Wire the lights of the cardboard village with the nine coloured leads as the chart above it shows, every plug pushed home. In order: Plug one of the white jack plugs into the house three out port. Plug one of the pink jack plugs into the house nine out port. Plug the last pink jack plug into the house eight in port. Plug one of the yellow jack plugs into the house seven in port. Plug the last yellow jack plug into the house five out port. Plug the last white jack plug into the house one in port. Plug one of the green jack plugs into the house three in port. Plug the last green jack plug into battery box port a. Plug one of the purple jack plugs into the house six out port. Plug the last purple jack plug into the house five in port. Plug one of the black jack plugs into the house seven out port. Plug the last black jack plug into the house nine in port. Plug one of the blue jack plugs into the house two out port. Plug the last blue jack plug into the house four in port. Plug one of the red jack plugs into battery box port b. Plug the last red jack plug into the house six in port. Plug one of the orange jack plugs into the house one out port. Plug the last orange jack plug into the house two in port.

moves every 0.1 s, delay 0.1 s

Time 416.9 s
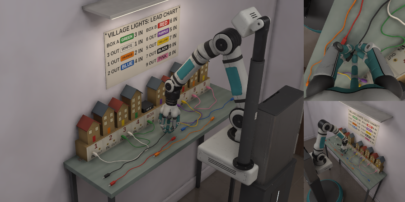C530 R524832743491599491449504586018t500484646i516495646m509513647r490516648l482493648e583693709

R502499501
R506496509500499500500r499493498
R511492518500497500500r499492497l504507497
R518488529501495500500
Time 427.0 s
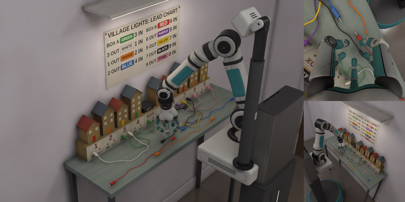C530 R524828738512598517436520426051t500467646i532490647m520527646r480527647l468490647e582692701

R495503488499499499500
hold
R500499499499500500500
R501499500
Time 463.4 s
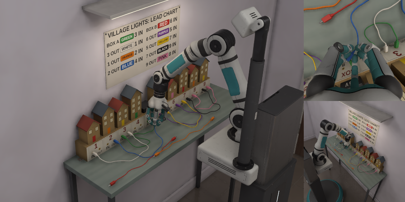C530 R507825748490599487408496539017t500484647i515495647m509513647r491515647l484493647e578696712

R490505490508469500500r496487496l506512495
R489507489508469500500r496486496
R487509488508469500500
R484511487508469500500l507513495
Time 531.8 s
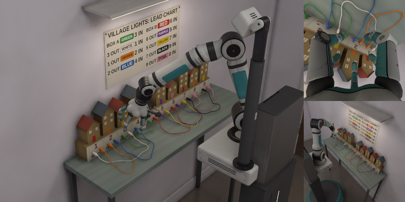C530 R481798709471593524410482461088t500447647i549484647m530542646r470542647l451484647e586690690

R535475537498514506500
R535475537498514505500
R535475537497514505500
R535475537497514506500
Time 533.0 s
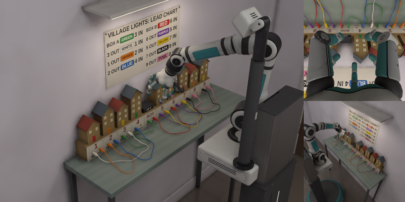C530 R511776743466589530407463504090t500447647i550484647m531543646r469543647l450484647e621688684

hold
hold
R501500501
R500500501
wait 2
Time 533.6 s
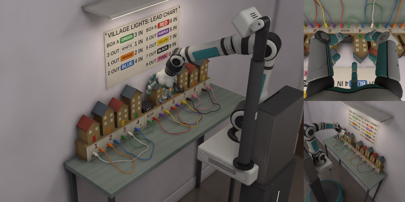C530 R511776743466589531407463504090t500447647i550484647m531543646r469543647l450484647e620688684

hold
hold
hold
hold
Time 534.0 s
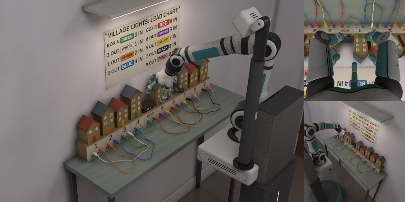C530 R511776743466589531407463504090t500447647i550484647m531543646r469543647l450484647e620688684

hold
hold
hold
hold
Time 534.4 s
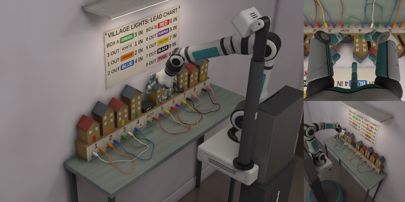C530 R511776743466589531407463504090t500447647i550484647m531543646r469543647l450484647e620688684

done
